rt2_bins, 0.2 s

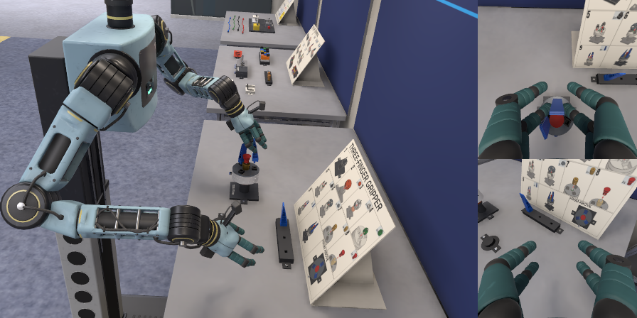R 388 -274 138, 62 46 -64, 60 -80 0, 60, tips 19 -38 131, 19 38 131, -19 38 131, -19 -38 131. L 429 158 192, 57 0 -82, 0 -100 1, 28, tips 18 22 131, 19 -22 131, -19 -15 130, -19 14 130. Base. Camera 341 -1059 837, 2 87 -50, 100 1 6

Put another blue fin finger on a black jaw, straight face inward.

0 128 128 128 128 128 128 118 128 128 128 128 128 128 128 128 128 128 128 128 128 128 125 128 128 128 192 128 128 128 128 128 128 128 128 128 128 128 128 128 128 128
